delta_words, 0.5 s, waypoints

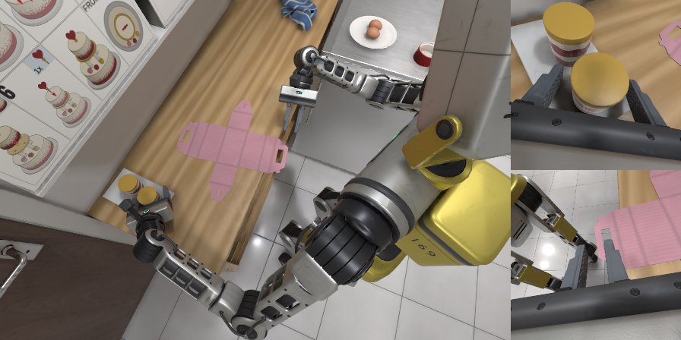R 114 667 418, -18 57 -80, -97 0 23, 23. L -317 720 209, -34 57 74, 91 0 42, 83. Base. Camera 752, 0 93 38, 100 0 0

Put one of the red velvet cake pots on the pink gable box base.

R right 0 L right 0 close 36 B500500500
